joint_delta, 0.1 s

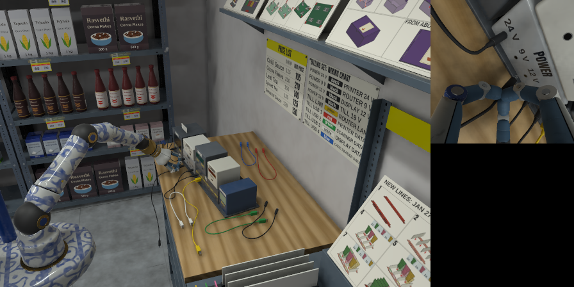R joints -39 52 -6 73 -47 27 134, 698 330 882, 68 -1 -73, 36 -87 34, 0, tips 0 -8 134, 5 4 131, -8 7 135. Torso joints 478. Base. Camera 238 -1099 1790, 38 80 -46, 90 -43 -2

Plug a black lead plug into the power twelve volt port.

R500500499500499499501499t500509493i493495495m511492491
